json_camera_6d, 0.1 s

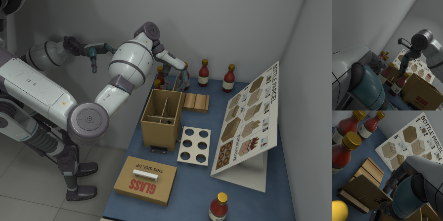R 36 -105 1014, -2 89 46, 98 11 -18, 20, tips 21 38 153, 30 78 154, 6 78 154. L -290 -233 1119, 48 79 -39, -87 48 -9, 119, tips 21 13 152, 30 -130 154, 6 -130 154. Camera 776, -3 -70 -72
{"right": {"position": [0.036, -0.105, 1.014], "rotation": [0.216, -0.449, 0.867, 0.976, 0.115, -0.183], "gripper": 0.020, "thumb": [0.021, 0.038, 0.153], "index": [0.030, 0.078, 0.154], "middle": [0.006, 0.078, 0.154]}, "left": {"position": [-0.290, -0.233, 1.119], "rotation": [-0.114, -0.386, -0.916, -0.872, 0.480, -0.094], "gripper": 0.119, "thumb": [0.021, 0.013, 0.152], "index": [0.030, -0.130, 0.154], "middle": [0.006, -0.130, 0.154]}}

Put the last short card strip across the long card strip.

{"right": {"position": [0.036, -0.104, 1.014], "rotation": [0.215, -0.450, 0.867, 0.976, 0.115, -0.182], "gripper": 0.018, "thumb": [0.021, 0.039, 0.153], "index": [0.030, 0.077, 0.154], "middle": [0.006, 0.076, 0.154]}, "left": {"position": [-0.291, -0.233, 1.119], "rotation": [-0.113, -0.386, -0.915, -0.872, 0.480, -0.094], "gripper": 0.119, "thumb": [0.021, 0.013, 0.152], "index": [0.030, -0.130, 0.154], "middle": [0.006, -0.130, 0.154]}}
